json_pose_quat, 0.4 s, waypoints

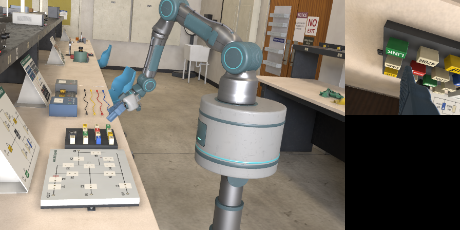R 532 -372 92, 66 7 -75, -10 99 1, 87. Base. Camera 498 1468 597, -14 -96 -24, -99 12 9
{"arm": {"position": [0.532, -0.372, 0.092], "rotation": [0.356, -0.046, 0.933, 0.020], "gripper": 0.087}, "base": [0.000, 0.000, 0.000]}

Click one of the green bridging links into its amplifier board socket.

{"arm": {"position": [0.532, -0.373, 0.047], "rotation": [0.359, -0.049, 0.932, 0.020], "gripper": 0.043}}
